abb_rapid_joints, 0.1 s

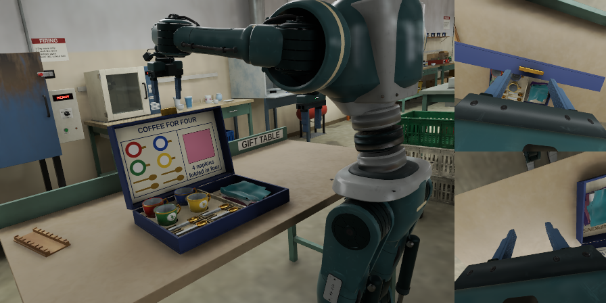R joints 105 61 -119 133 -96 74 -103, 325 -226 215, 1 0 -100, 9 100 0, 60. L joints 102 19 -92 50 -86 92 29, 635 174 376, 13 -1 -99, -4 -100 0, 76. Torso joints 501. Base. Camera -359 799 449, 73 -64 -24, -68 -73 -10
T_ROB_R: MoveAbsJ [104.8,60.9,-118.6,133.5,-96.3,73.9,-103.4], vmax, fine, tool0;
T_ROB_R: g_MoveTo 60.4;
T_ROB_L: MoveAbsJ [101.5,19.3,-91.8,50.1,-86.4,91.7,28.6], vmax, fine, tool0;
T_ROB_L: g_MoveTo 76.1;
Set_torso [500.9];
Set_base [0.0,0.0,0.0];

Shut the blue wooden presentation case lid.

T_ROB_L: MoveAbsJ [100.0,19.1,-92.1,49.8,-87.0,90.2,28.5], vmax, fine, tool0;
Set_base [0.0,0.2,0.0];
